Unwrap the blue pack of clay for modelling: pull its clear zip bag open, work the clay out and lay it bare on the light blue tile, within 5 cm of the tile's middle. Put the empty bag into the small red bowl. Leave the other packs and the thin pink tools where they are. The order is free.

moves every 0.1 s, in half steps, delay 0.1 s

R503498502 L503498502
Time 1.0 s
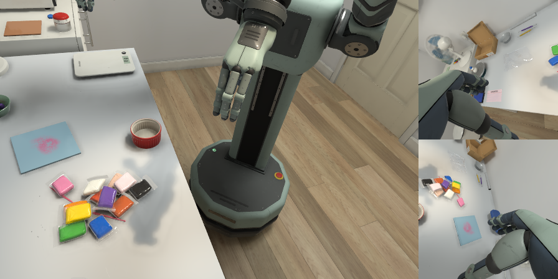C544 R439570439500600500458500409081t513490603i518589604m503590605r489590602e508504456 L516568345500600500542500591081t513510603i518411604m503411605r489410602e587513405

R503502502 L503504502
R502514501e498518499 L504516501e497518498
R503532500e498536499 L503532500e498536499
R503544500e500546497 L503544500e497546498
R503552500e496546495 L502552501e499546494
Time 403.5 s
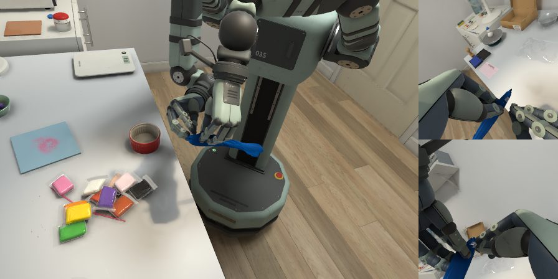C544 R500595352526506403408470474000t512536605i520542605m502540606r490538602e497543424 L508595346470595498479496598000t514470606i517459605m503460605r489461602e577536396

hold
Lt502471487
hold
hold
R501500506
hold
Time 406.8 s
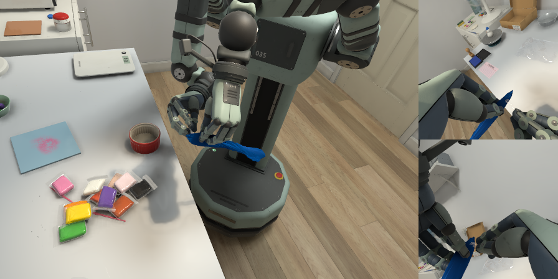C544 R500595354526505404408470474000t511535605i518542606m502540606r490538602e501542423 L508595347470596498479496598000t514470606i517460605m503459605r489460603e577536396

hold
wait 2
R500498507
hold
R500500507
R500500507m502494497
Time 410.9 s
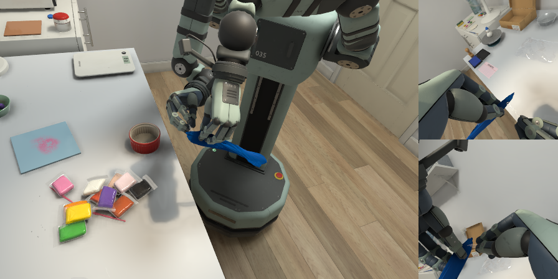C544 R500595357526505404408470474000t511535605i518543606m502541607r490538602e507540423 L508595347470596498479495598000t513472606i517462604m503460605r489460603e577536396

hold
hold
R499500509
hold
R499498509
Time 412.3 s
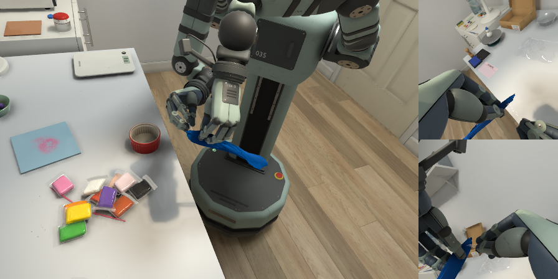C544 R499595358526505404408470474000t511535605i518543606m502541607r490538602e508539423 L507595347470596498479496598000t513473606i517463604m504460604r489460603e577536396

Li498514492
hold
Lt503463483
hold
Rt503518493i498489495
R499498509
R497498510i499488495m501493496
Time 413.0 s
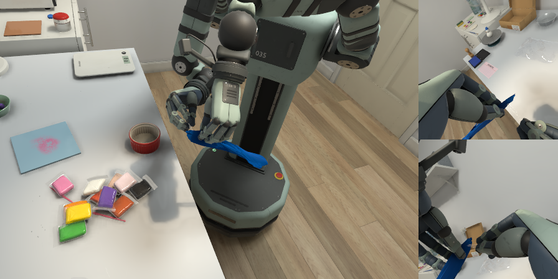C544 R499595358526505404408470474000t511535605i516543606m502540607r490538602e508539423 L507595347470596498479496598000t513473606i518463604m505461604r489460603e577536396

hold
R497500510
hold
R502498504i498491496 Lt503465483
hold
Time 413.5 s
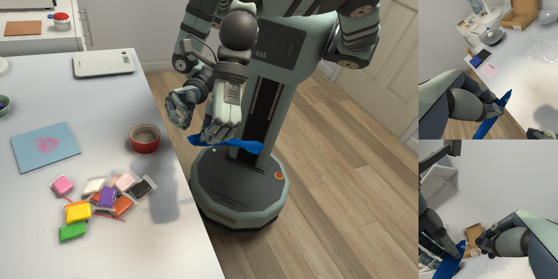C544 R499595360526506404408470474000t511541604i519540605m502538605r490538602e510539423 L508595346470595498479496598000t514470606i518460605m506461604r490463601e577536396

hold
Rt501496501i498502500m501504500r500504500
hold
Ri499501500
Rt502501500i499496499m501501500
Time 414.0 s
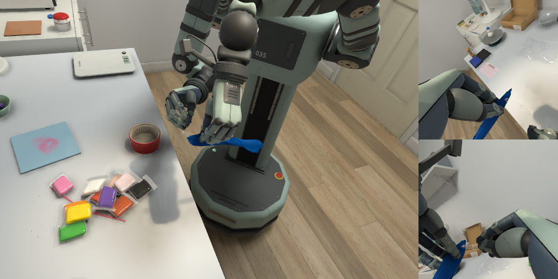C544 R499595359526505404408470474000t512540604i518544606m503540605r490542602e510539423 L508595346470595498478496598000t514470606i518460605m506461604r490463601e577536396

Rt501499500i500497499m500501500
Ri500497499
Rt500498500
Rt500498500
Rt500499499
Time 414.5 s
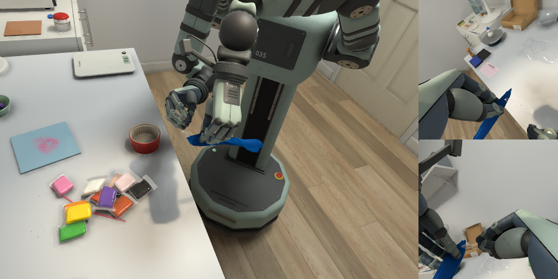C544 R499595359526505404408470474000t512540603i519544606m503540605r490542602e510539423 L508595346470595498479496598000t514470606i518460605m506461604r490463601e577536396

hold
Rm499501501
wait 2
R502498504i500498500
R501498506e488498503
R501498506t500499500
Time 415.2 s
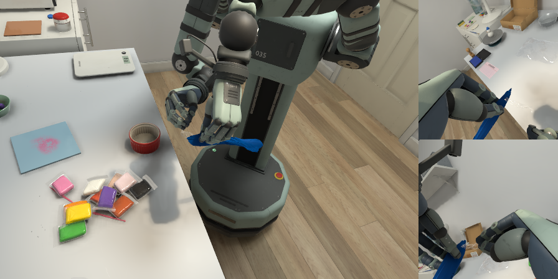C544 R499595360526506404408470474000t512540602i519543606m503540605r490542602e510538423 L508595346470595498479496598000t514470606i518460605m506461604r490463601e577536396

R501498506
Ri500499500
Rm499502501
hold
Rt499499500
Rm500502501
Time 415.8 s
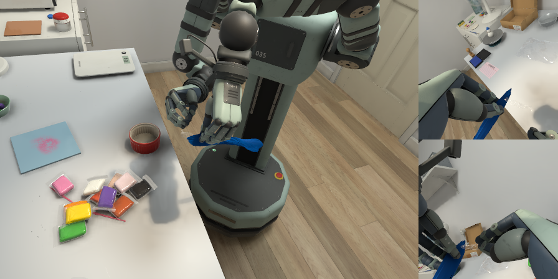C544 R498595360526505404408470474000t511539602i519543606m502540605r490542602e510538424 L508595346470595498479496598000t514470606i518460605m506461604r490463601e577536396

R502500504
R501500506
R501498506e488498503
R501498506e483496507
Re488498503
hold
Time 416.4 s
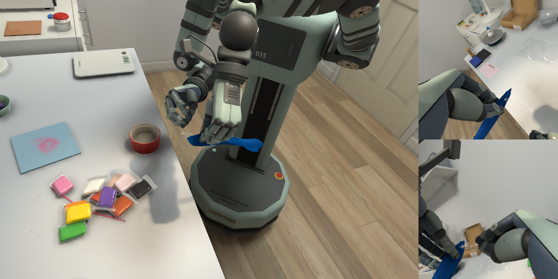C544 R498595361526505404408470474000t511539602i519542606m502541605r490542602e510537425 L508595346470595498479496598000t514470606i518460605m506461604r490463601e577536396

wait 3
Rt500500499
Rt499496500i501506501m500500499r500499500
Rt498479504i500523503m501494489r501493493
Rt497465504i499537501m502492473r503486477
Rt498460502i497538498m499497465r502490462
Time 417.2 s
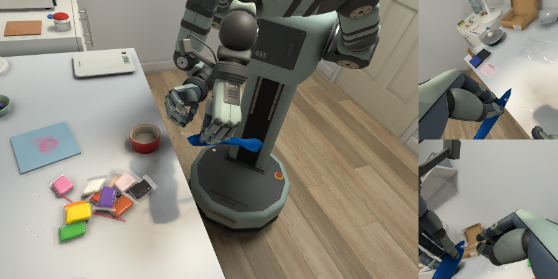C544 R498595361526506404408470474012t511522605i520560609m504534593r491534593e510537425 L508595346470595498479496598000t514470606i518460605m506461604r490463601e577536396

Rt500465497i496529495m500503473r501498465
Ri497518495m500506485
Rt502489497i498511496m501503494
Ri498507498m501501499r500501497
Rt501499500m501500499r500502497
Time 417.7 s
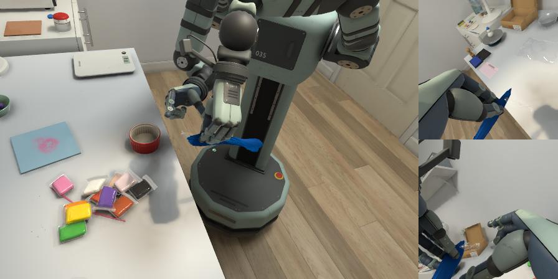C544 R498595361526505404408470474061t512489603i515587605m504538564r492532558e510537425 L508595346470595498479496598000t514470606i518460605m506461604r490463601e577536396

Rt500508502i498496501
R499500502t500512502i498491502
R497500500t501515501i499487502m500499499
R498500499t501512500i500488500
R498500499t501511500i500491500
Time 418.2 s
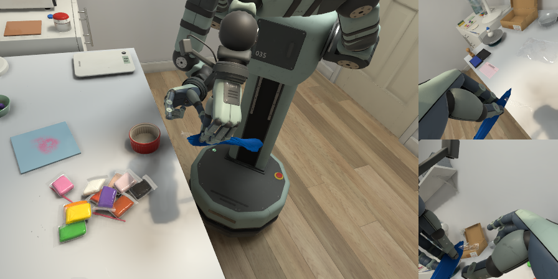C544 R498595361526506404408470474041t512503604i513576606m504537563r492534555e509537424 L508595346470595498479496598000t514470606i518460605m506461604r490463601e577536396

R498500499t500511500i499491499m501499499
R498500499t500512500i499491500
R498502499t500512500i500489500
R498502499t500509500i500489500
R497500500t500503499i500494499
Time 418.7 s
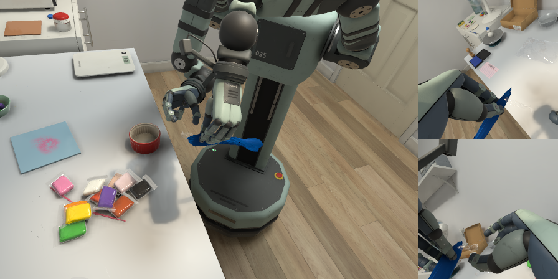C544 R497595360526505404408470474015t513520604i513560606m505536562r492534555e508538424 L508595346470595498479496598000t514470606i518460605m506461604r490463601e577536396

R497500500t500498500i500498500
Rt500500501i500498500
R498502499t500503500i500496500
Rt501516496i502484495m500500498r500500498
R498500499t500502500i500499500m500500501r499500500
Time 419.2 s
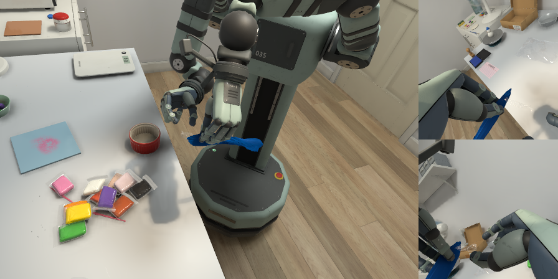C544 R496596359526506404408470474008t513524604i513553604m505536562r492534555e507538424 L508595346470595498479496598000t514470606i518460605m506461604r490463601e577536396

R497500500
R497500500r500500501
hold
hold
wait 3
R503500500
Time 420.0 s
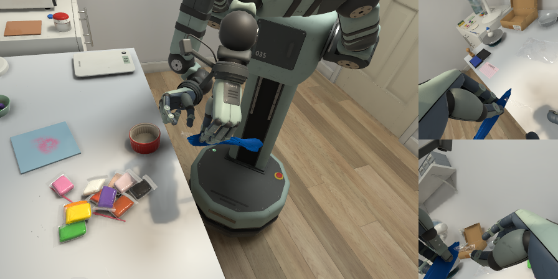C544 R495596359526506404408470474011t513522605i513556605m505536563r492534555e507539424 L508595346470595498479496598000t514470606i518460605m506461604r490463601e577536396

R505500494
R505500489
R505498489
R507498490
R505500489
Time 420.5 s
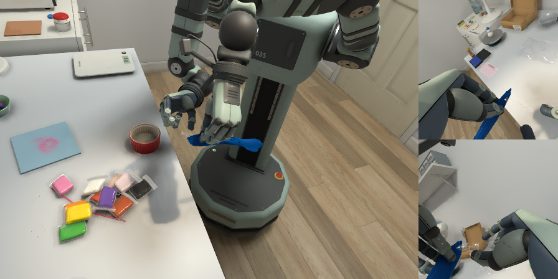C544 R496596356525506403408470474011t513522605i513556605m505536563r492534555e500540425 L508595346470595498479496598000t514470606i518460605m506461604r490463601e577536396

R504500491
hold
hold
R503498502
hold
hold
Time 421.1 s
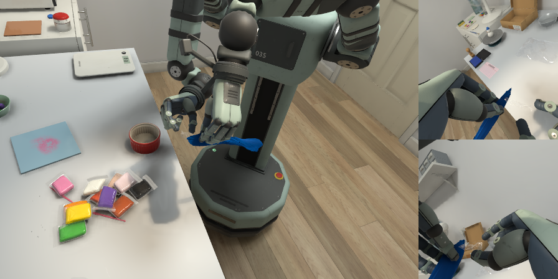C544 R496596354526506403408470474011t513522605i513556605m505536563r492534555e498541425 L508595346470595498479496598000t514470606i518460605m506461604r490463601e577536396

R504498498t500504500i500497500
R505498494t500505499i500496499m500500499
R505498494t501514496i502488496m500500498r500500498
R506498495t500502500i500498500m500501500r500500501
R507498493t500505499i500496499m500500499r500500499
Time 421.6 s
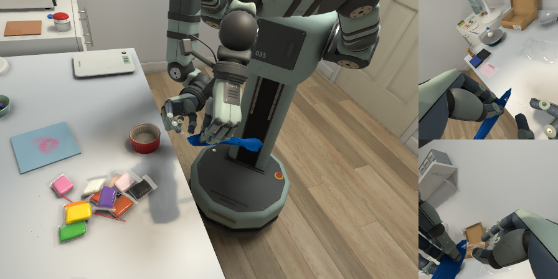C544 R497596353525506403408470474000t513531603i514548603m506536562r492534554e494542425 L508595346470595498479496598000t514470606i518460605m506461604r490463601e577536396

R507498493t501510497i501491497m500500498r500500498
R507498493t500498501i500502501m500500501r500500501
R505498494t500494502i499506502
Rt499492502r500500502
R504498501
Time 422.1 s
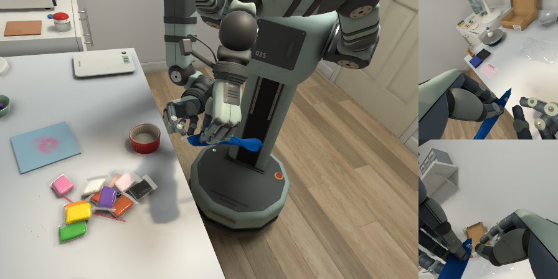C544 R498596350525506403408470474001t513529604i513550605m506537562r492534556e490545426 L508595346470595498479496598000t514470606i518460605m506461604r490463601e577536396

hold
hold
hold
Rt500503500i500498500
Rt500505500i500496500
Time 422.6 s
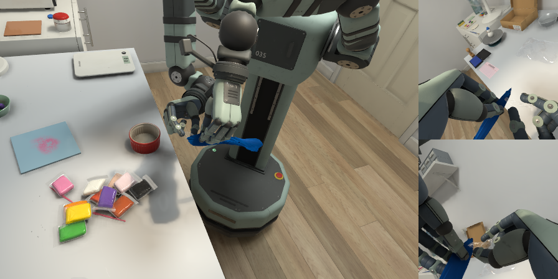C544 R498596350525506403408470474005t512527604i513552605m506537563r492534556e489545426 L508595346470595498479496598000t514470606i518460605m506461604r490463601e577536396

Rt500505500
R502500501t500505500i500496500
Rt500504500i500496500
Rt500505500i500496500
Rt500505500i501495500
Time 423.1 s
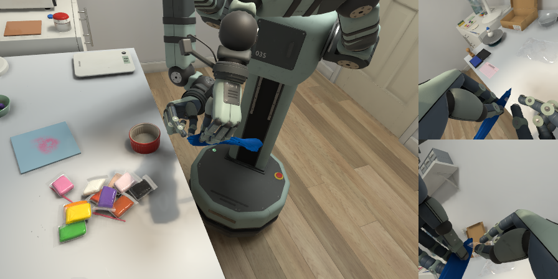C544 R498596350525506403408470474000t513533605i514547605m506537563r492534556e489545426 L508595346470595498479496598000t514470606i518460605m506461604r490463601e577536396

Rt500505500i501495499
Rt500507499i501494498
Ri501493498
Rt501512496i502489496m500500499r500500499
Rt503523491i504477490m500500497r500500497
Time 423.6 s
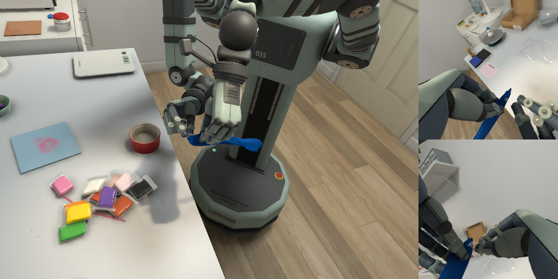C544 R498596350525506403408470474000t512534606i514546606m506537563r492534556e489545426 L508595346470595498479496598000t514470606i518460605m506461604r490463601e577536396

Rt504533484i506468483
Rm500500497
Ri506468482m500500497r500500498
Rr500500498
Rm500500497r500500498
Rr500500498
Rm500500497r500500498
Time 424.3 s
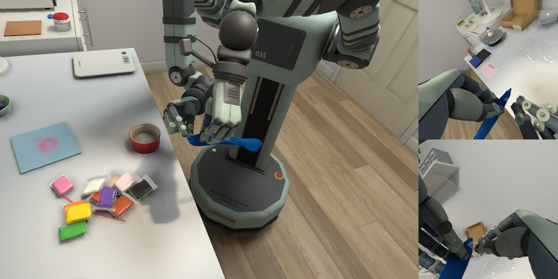C544 R498596350525506403408470474000t512534606i514545606m506537556r492534550e489545426 L508595346470595498479496598000t514470606i518460605m506461604r490463601e577536396

Rr500500498
Rm500500498r500501498
R502498504m500501498
R504496508r500501499
R506494512r500501499
R507494515
R505492514
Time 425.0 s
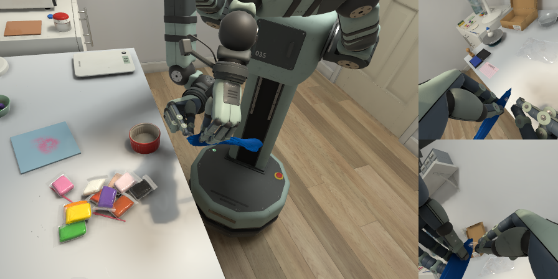C544 R499595351526506403408470474000t512534606i514545606m506538553r492535548e492543426 L508595346470595498479496598000t514470606i518460605m506461604r490463601e577536396

R503492512
R503494512
hold
hold
hold
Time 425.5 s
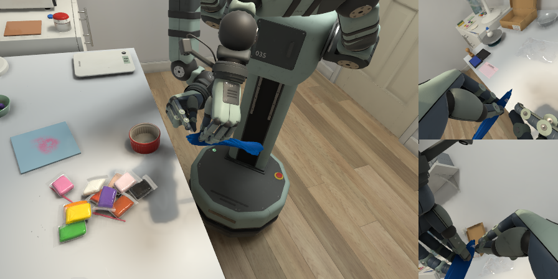C544 R499594353526506403408470474000t512534606i514545606m506538553r492536547e494541427 L508595347470595498479496598000t514470606i518460605m506461604r490463602e577536396

R501498506
hold
R501498508
hold
R501498508
R500498510
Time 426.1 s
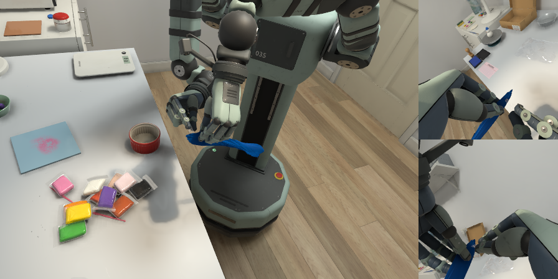C544 R500594354526506404408470474000t512534606i514545606m506538553r492536547e495540427 L508595347470595498479496598000t514470606i518460605m506461604r490462602e577536396

hold
hold
hold
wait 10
R500498507
R499498509
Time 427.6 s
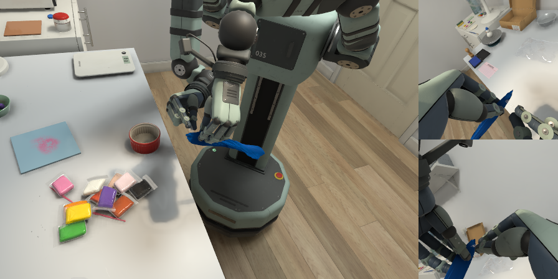C544 R499594355526506404408470474000t512534606i514545606m506538553r492536547e496540427 L507595347470595498479495598000t514471606i518461605m506461604r490462602e577536396

hold
R499498509
hold
hold
hold
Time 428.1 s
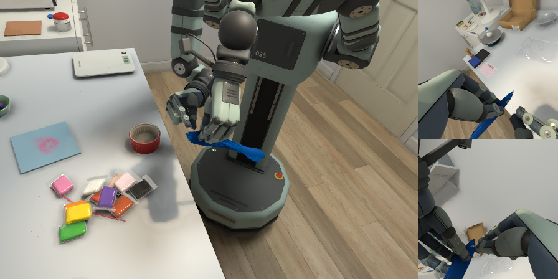C544 R499594355526506404408470474000t512534606i514545606m506538553r492536547e497539427 L507595347470595498479495598000t514471606i518461604m506461604r490461602e577536396

R499498509
R497498510
R499498512
R499500512
hold
hold
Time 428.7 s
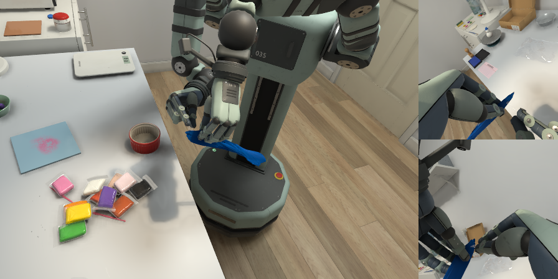C544 R499594356526506404408470474000t512534606i514545606m506538553r492536547e499539426 L507595347470595498480495598000t514472606i518462604m506461604r489461602e577536396

R498498506
Rt504534483 Lr501504498
hold
R500498507
hold
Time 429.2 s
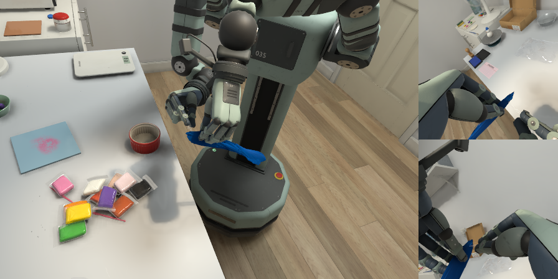C544 R499594356526506404408470474000t512534606i514545606m506538553r492536547e499538426 L508595347470595498479496598000t514471606i518462604m506461604r489461602e577536396

R500498510
R500498510
hold
hold
hold
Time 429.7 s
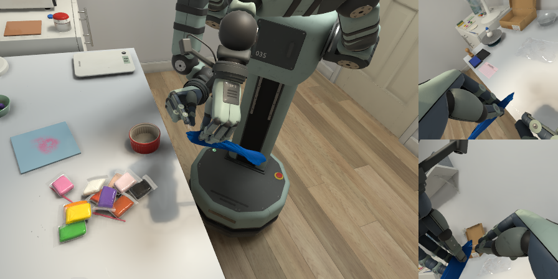C544 R499594357526505403408470474000t512534606i514545606m506538553r492536547e501538426 L508595347470595498479496598000t514471606i518462604m506461604r489461602e577536396

hold
R500500507
R499500509
R499498512
hold
hold
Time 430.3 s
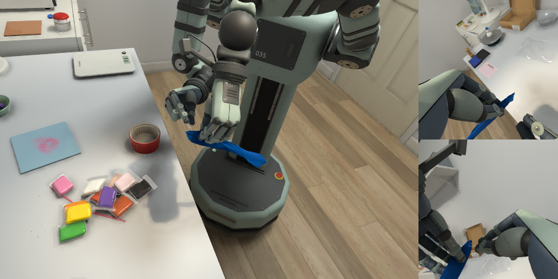C544 R499594358526505404408470474000t512534606i514545606m506538553r492536547e502537426 L508595347470595498479495598000t514472606i518462604m506461604r489460603e577536396

R500500507
hold
hold
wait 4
R499498509
hold
